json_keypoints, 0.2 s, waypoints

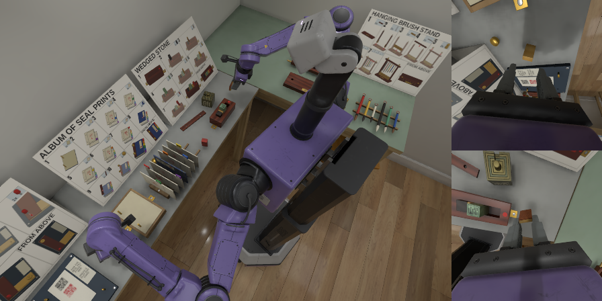R 465 -194 114, 28 1 -96, 61 -77 17, 24. L 287 633 95, 20 34 -92, -97 22 -13, 44. Base. Camera -43 462 949, 31 -39 -87, -72 -69 5
{"right": {"points": [431.2, -195.2, 229.0, 451.2, -177.0, 110.0, 478.2, -210.9, 117.5]}, "left": {"points": [262.8, 592.2, 205.1, 255.6, 639.8, 90.6, 317.5, 626.0, 98.9]}, "base": [0.0, 0.0, 0.000]}

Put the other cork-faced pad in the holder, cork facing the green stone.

{"right": {"points": [411.7, -176.7, 244.5, 450.1, -164.8, 130.9, 466.9, -174.1, 137.4]}, "left": {"points": [263.2, 591.9, 205.3, 256.0, 639.5, 90.8, 317.9, 625.7, 99.0]}}
